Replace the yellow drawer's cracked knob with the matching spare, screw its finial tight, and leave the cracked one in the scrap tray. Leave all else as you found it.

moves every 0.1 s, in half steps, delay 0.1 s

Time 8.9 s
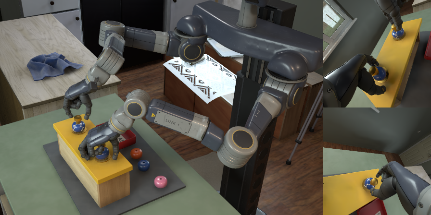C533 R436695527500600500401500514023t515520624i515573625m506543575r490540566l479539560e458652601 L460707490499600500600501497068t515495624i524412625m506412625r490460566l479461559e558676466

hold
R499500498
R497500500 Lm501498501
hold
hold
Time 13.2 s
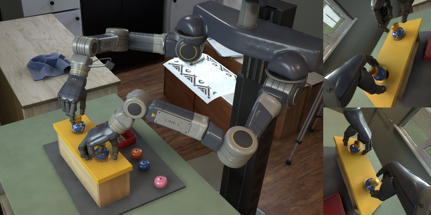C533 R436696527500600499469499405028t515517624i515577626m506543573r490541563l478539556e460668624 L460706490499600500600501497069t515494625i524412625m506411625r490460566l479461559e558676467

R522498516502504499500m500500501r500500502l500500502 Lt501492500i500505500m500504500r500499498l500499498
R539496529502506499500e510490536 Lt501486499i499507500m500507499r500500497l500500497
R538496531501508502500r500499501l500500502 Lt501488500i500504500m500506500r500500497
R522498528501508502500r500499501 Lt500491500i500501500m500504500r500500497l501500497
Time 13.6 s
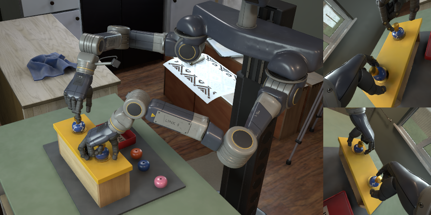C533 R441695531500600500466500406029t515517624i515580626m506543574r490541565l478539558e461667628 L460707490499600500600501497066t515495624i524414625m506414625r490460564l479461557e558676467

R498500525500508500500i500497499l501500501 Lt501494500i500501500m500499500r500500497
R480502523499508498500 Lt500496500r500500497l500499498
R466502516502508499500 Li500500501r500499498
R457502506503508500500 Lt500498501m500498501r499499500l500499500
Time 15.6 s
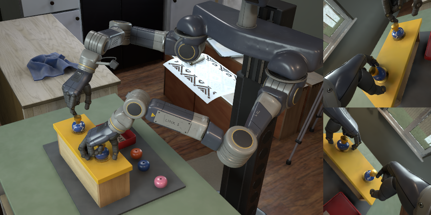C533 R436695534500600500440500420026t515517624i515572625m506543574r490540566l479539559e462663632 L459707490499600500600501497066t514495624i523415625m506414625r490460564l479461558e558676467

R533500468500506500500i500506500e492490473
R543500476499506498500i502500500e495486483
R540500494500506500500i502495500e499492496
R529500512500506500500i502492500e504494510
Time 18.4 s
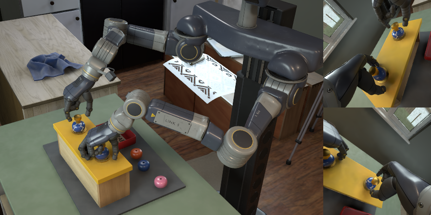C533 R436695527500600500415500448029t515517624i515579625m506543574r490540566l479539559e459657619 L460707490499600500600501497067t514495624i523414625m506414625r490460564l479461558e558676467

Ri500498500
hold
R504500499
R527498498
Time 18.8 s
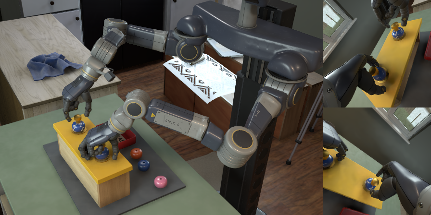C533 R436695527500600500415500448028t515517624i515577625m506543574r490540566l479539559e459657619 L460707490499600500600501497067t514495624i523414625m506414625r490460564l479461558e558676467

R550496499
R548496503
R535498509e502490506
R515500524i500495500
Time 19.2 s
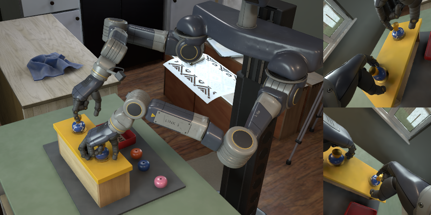C533 R445694527500600499415500447029t515517624i515580625m506543574r490540566l479539559e459656619 L460707490499600500600501497067t514495624i524414625m506414625r490460564l479461558e558676467

R499502535
R481502536
R467502526
R463502509i499504500
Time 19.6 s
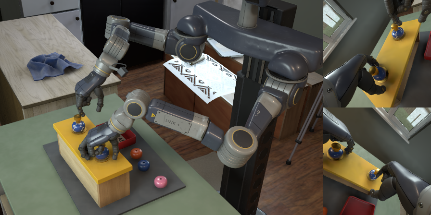C533 R444694534500600500415500447026t515517624i516572625m506543574r490540566l479539559e460656625 L460707490499600500600501497067t514494624i523413625m506413625r490460564l479461558e558676467

R465502491i499506500
R482500473i499507500
R501500462i499507500e492490467
R518500460i500505500
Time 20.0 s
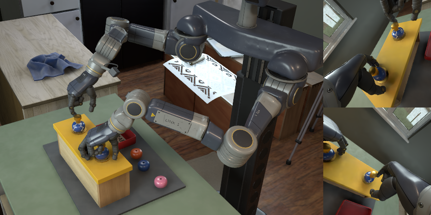C533 R439694532500600500414500448028t515517624i513578625m506543574r490540566l479539559e460657624 L459707490499600500600501497067t514496624i523414625m506414625r490460564l479461558e558676467

R526500466
R497504481i502495501
R462506496i502493501
R466504501i501495500
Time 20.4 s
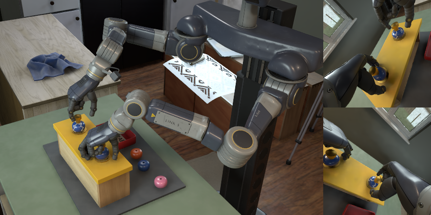C533 R439695527500600500415500448030t515517624i514580625m506543574r490540566l479539559e459656619 L460707490499600500600501497067t514495624i524414625m506413625r490460564l479461558e558676467

hold
R500500497i500499500
R500500497
R500500497501502502500t500503500i500496500
R500500497501510502500t500504500i500495500
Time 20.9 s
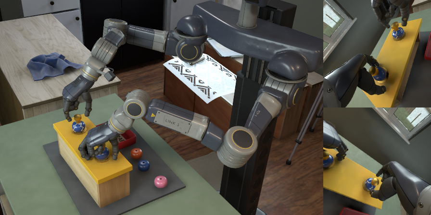C533 R436695527500600500415500448028t515517624i515577625m506543574r490540566l479539559e459657619 L460707490499600500600501497067t514495624i524414625m506413625r490460564l479461558e558676467

R500500497500522500500t500504500i500494500
R499500498500542500500t500504500i500495500e498476467
R500502497500558500500t500504500i500494500
R500500497500564500500t500504500i500494500
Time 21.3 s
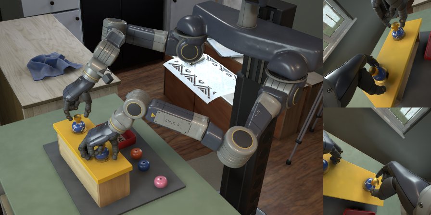C533 R436695527500600500407500464021t515521624i515571626m506543574r490540566l479539559e458654615 L460707490499600500600501497067t514495624i523414625m506414625r490460564l479461558e558676467

R500500497500564500500t500504500i500494500
R500500500500548500500t500504500i500494500e502490451
R500500500502530499500t500504500i500499499
R500500500502514499500t500504500
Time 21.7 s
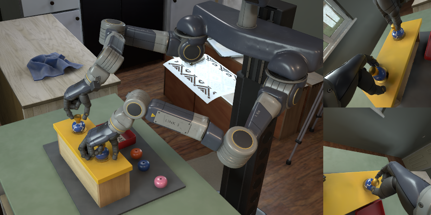C533 R436695526500600499400500508014t515526624i515566626m506543574r490540566l479539559e458651603 L460707490499600500600501497067t514495624i524414625m506414625r490460564l479461558e558676467

R502500499501504502500t500504500i500500499
Rt500504500
R502500499500496500500t500502499i500497499
R502500499500484500500t500505498i500492498m500500498r500500498l500500499
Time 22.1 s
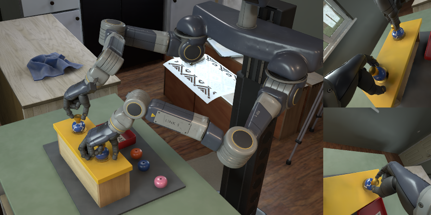C533 R436695527499600500401499515011t515529625i515567625m506543574r490540566l479539559e458651600 L460707490499600500600501497067t514495624i524414625m506413625r490460564l479461558e558676467

R499500498500468500500t500509497i501488497m500500497r500500497l500500497
R499500498500446500500m500500497e499504554
R502500499500426500500t501509498m500500497r500500497l501500497
R502500499500416500500t501510498m500500497r500500497l501501498
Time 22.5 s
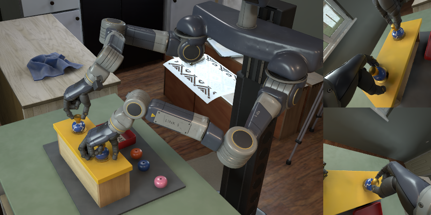C533 R436695526500600500401500490009t515530624i515565625m506544572r490540563l479539557e458652607 L460707490499600500600501497067t514495624i524414625m506414625r490460564l479461558e558676467

R502500499500414497500m500500497l501501498e506536567
R502500499500412500500m500500497r500500497l500500498
R502500499500410500500
R500500497500410500500m500500497r500501497l500500498e503540519
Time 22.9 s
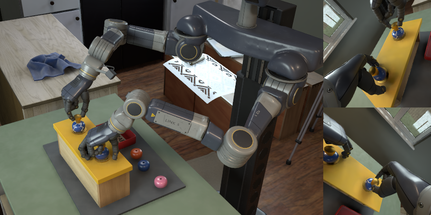C533 R436695527500600500428500431009t515530624i515565625m506544568r490540560l479540554e459659622 L460707490499600500600501497067t514495624i523414625m506414625r490460564l479461558e558676467

R500502497500412500500
R502502499500412500500m500500497l500501498
R500502497500410500500r499501499
R500502497500412500500e491508447
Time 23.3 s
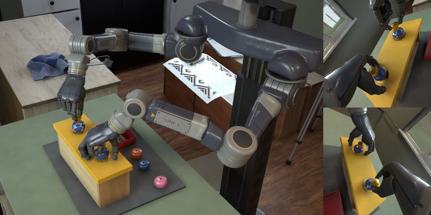C533 R436695527500600500487500401009t515530624i515565625m506544565r490541558l479540552e459668622 L460707490499600500600501497067t514495624i523414625m506414625r490460564l479461558e558676467

R503500497500418500500t500510497m500501499r500501499l500501499
R503500497501436502500
R503500497501458502500
R502496499501478502500m500501499r499501499
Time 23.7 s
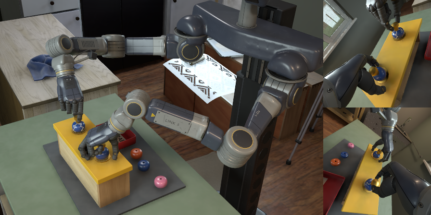C533 R436695527500600500545500410010t515529624i515564625m506544563r490542556l478542551e457669610 L459707490499600500600501497067t514495624i523414625m506414625r490460564l479461558e558676467

R502494499
hold
hold
R502498499t500506499i501496499
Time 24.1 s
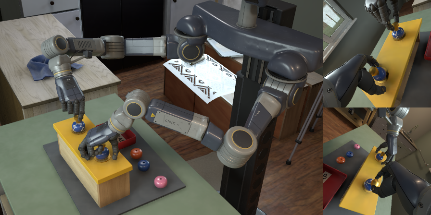C533 R436695527500600500553500415011t515529624i515564625m506545562r489542556l478542551e457668607 L459707490499600500600501497067t514495624i523414625m506414625r490460564l479461558e558676467

R502502499t501500500i500501500
Rt500498500i500502500
R502502499500502500500t500497500i500503500
R500502497500516500500t500497500i500504500
R499502498500534500500t500497500i500503500
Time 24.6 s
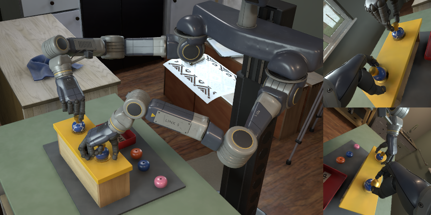C533 R436695526500600500551500414015t515526625i515567625m506545562r489542556l478542551e457668608 L460707490499600500600501497067t514495624i523414625m506414625r490460564l479461558e558676467

R500502500500558500500m500500501r500500501e504500550
R500502500500580500500t500498500i500501500m500499505r500499502l500499501
R500500500500590500500i500501500m500498507r500498506l501498505
R502498499500592500500m500498507r500499504l500498504e509472543
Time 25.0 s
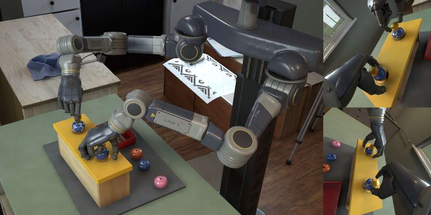C533 R436695527500600500504500400018t515523624i515569625m506545565r490542557l478541551e458669618 L460707490499600500600501497067t514495624i523414625m506414625r490460564l479461558e558676467

R503500497500592500500i500501500m500500506l501499506
R503502497499592498500m500500505r500500502e499480498
R500500497499594498500m500500502l501500504
R497498497500596500500m500500502r500500502l500500502
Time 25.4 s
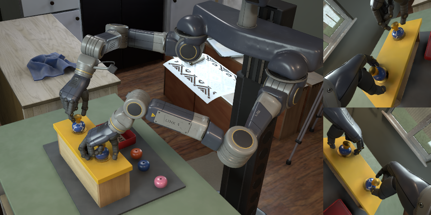C533 R436695527500600501445500416019t515523624i515571625m506543572r490541561l478539557e459663624 L460707490499600500600501497067t514495624i523414625m506413625r490460564l479461558e558676467

R500498497500594500500r500500502
R500500497500592500500r500500502e493460429
R499500498500574500500r500500502e498458438
R500500497501550502500r500500502
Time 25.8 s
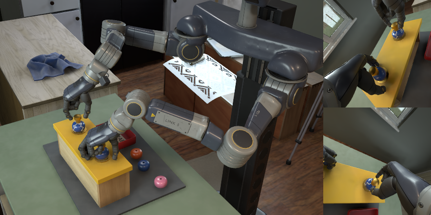C533 R436695526500600500402500479019t515523624i515571625m506543574r490541564l478539559e458656612 L460707490499600500600501497067t514495624i523414625m506414625r490460564l479461558e558676467

R500502500500526500500
R500500500500508500500
R500500500502502499500
hold
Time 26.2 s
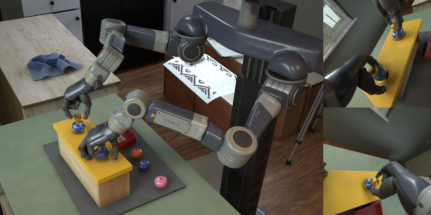C533 R436695527499600500400499497019t515523624i515571625m506543574r490541566l478539559e458652606 L460707490499600500600501497067t514495624i523414625m506413625r490460564l479461558e558676467

Rt500503500i500499500
R502502499500498500500t500505500i500496500
R500502500t500505500
Rt500505500i500496500
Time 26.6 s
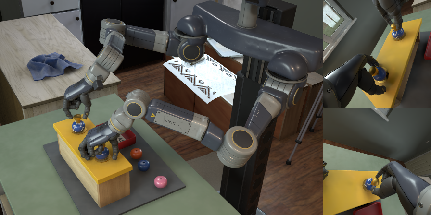C533 R436695526500600500400500496015t515526624i515569625m506543574r490541566l478539559e458652605 L460707490499600500600501497067t514495624i523414625m506413625r490460564l479461558e558676467

Rt500505500i500496500
Ri500496500
Rt500501500i500499500
Rt501505498i501495498m500500499r500500499l501500499
Rt501510497i501491497m500500497r500500497l501500497
R499502498500488500500t501511496i501490497
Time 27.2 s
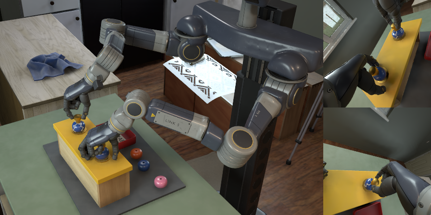C533 R436695527500600500400500496010t515530624i516566625m507543574r490541565l479539559e458652606 L460707490499600500600501497067t514495624i523414625m506413625r490460564l479461558e558676467

R500500497500470500500i501490498m500500497r500500497
R500500500500444500500m500500497r500500497l501500498e502512551
R500500500500420500500m500500497l501501498
R500500500500410500500t500510498m500500497r500500497l500501498
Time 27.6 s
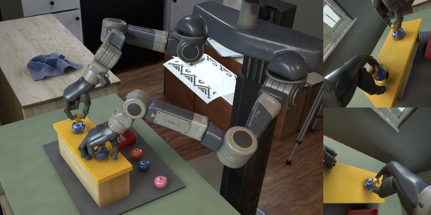C533 R436695527500600500407500464009t516530624i515565625m507544569r490540561l479540556e458654612 L460707490499600500600501497067t514495624i523414625m506413625r490460564l479461558e558676467

R500500497499406498500e508538552
R500500497500406500500m500500497r500501497l500500498
R502500499500408500500
R500500497500408500500t501511497m500500497r500501498l500501498
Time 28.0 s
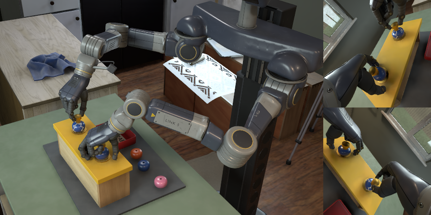C533 R436695527500600500445500417009t515530624i515565625m507544567r490541559l479540554e459663624 L460707490499600500600501497067t514495624i523414625m506413625r490460564l479461558e558677467

R500502497500408500500
R502502499500424500500e494514466
R502500499500446500500m500501499r500501499l500501499
R502498499501468502500
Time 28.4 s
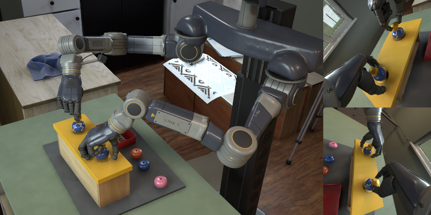C533 R436695527501600500511500401009t515530624i515565625m507544564r490542557l478541552e458670619 L459707490499600500600501497067t514495624i523414625m506414625r490460564l479461558e558676467

R502494499
R500494497
R500498497500500500500
hold
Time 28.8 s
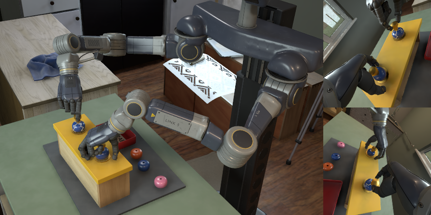C533 R436694527500600500521500402010t515530624i515565625m507545563r490542556l478542551e458669616 L460707490499600500600501497067t514495624i523414625m506414625r490460564l479461558e558676467

R502500499
hold
R502494499 L506522498
R500486497 L506514498
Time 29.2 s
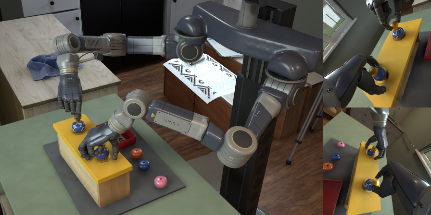C533 R436694527500600500521500402010t515530624i515565625m507545563r490542556l478542551e458669616 L460707490500600500600501497067t514495624i523414625m506413625r490460564l479461558e558676467

R498476501 L504502499
R495464510 L504488499
R482462531 L504464499m500499500
R466466559e504480526 L504436502t500501500m500499500r500500502l500500502
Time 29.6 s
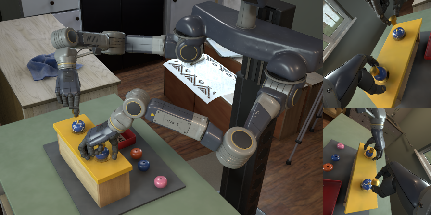C533 R434688528500600500521500402010t515530624i515565625m507545563r490542556l478542551e458667616 L460705489500600500600500497066t515494625i524412625m506413625r490460564l479461558e558676466

R457474578e506482532 L496424514498504501500e483452507
R451482583e505490527 L485426529500512500500r500500501l500500501
R451490578e503494521 L471444549500518500500
R454496569 L457464569500520500500
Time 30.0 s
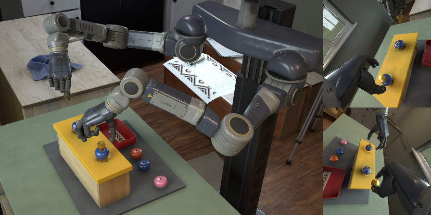C533 R423683545500600500521500402010t515530624i515565625m507545563r490542556l478542551e459663622 L457689494500600500600500491068t515494625i524412625m506412625r490460566l479461560e554666468

R465498554 L451482580500522500500
R479498537 L449494585500522500500
R492498518 L451510583500522500500
L451520580500522503500
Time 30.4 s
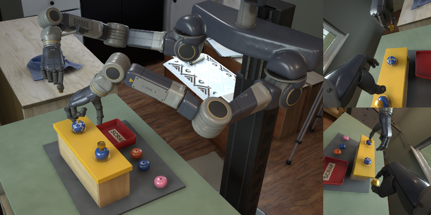C533 R416683555501600500521500402010t515530624i515565625m507545563r490542556l478542551e460663626 L447686510501600500597499476068t515495625i524412625m506412625r490460566l479461560e542662481

R504498499 L459538568500522503500
L470558553500520503500
L482558531501514502500
L496546511500506500500
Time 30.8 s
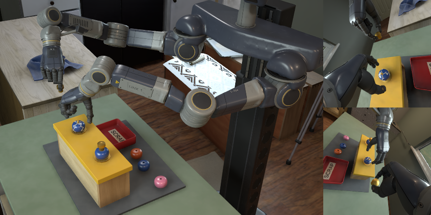C533 R416683556500600500521500402010t515530624i515565625m507545563r490542556l478542551e460663626 L436697526500600500591500459068t515495625i524412625m506412625r490460566l479461560e533664496

L504532502
L506524500
L504516499
hold
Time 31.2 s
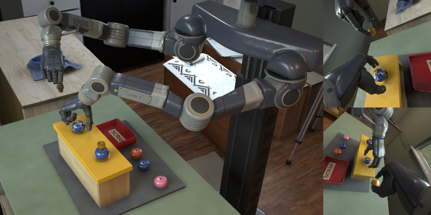C533 R416683555500600500521500402010t515530624i515565625m507545563r490542556l478542551e460663626 L436704527500600500591500458068t515495625i524412625m506412625r490460566l479461560e533668498

hold
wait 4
R506498500
hold
R506496500
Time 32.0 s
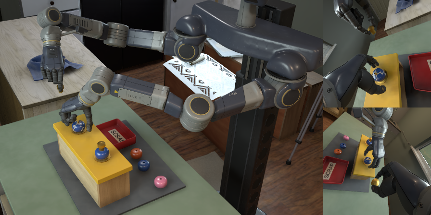C533 R416683556500600500521500402010t515530624i515565625m507545563r490542556l478542551e460663626 L436704527500600500591500458068t515495625i524412625m506412625r490460566l479461560e533669497

hold
hold
Lt500496500i500505500m500505500
hold
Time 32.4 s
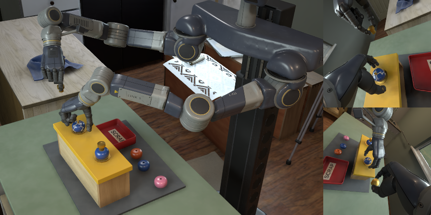C533 R416683556500600500521500402010t515530624i515565625m507545563r490542556l478542551e460663626 L436704527500600500591500458068t515494625i524412625m506412625r490460566l479461560e533669497

Lm500505500
Lt500497500i500505500m500505500
Lt500497500i500505500m500505500
Lt500497500i500505500m500505500
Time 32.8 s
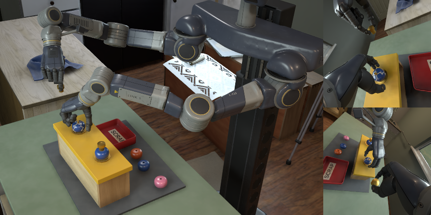C533 R416683556500600500521500402010t515530624i515565625m507545563r490542556l478542551e460663626 L436704527500600500591500458056t515490625i524419625m506419625r490460566l479461560e533669497

Lt500496500i500505500m500505500
Lt500496500i500505500m500505500
Lt500496500i500505500m500505500
Lt500496500i500505500m500505500
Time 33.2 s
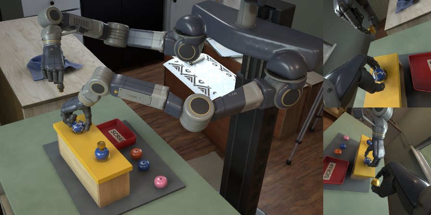C533 R416683556500600500521500402010t515530624i515565625m507545563r490542556l478542551e460663626 L436704527500600500591500458046t515486625i524425626m506425625r490460566l479461560e533669497

Lt500495500i500505500m500505500
Lt500495500i500501500m500500499
Lt500495500m500499500
R504498499 Lt501494499i500504499m500504499
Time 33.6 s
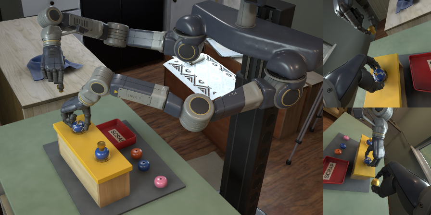C533 R416683556500600500521500402010t515530624i515565625m507545563r490542556l478542551e460663626 L436704527500600500591500458040t515482625i524428626m506427625r490460566l479461560e533669497

Lt501488497i499509498m500508498r500500497l500500498
Lt501483496i499512497m500511497l501500497
Li499511498r500500497
L504496499r500500497l501499497
L504488499r500500497
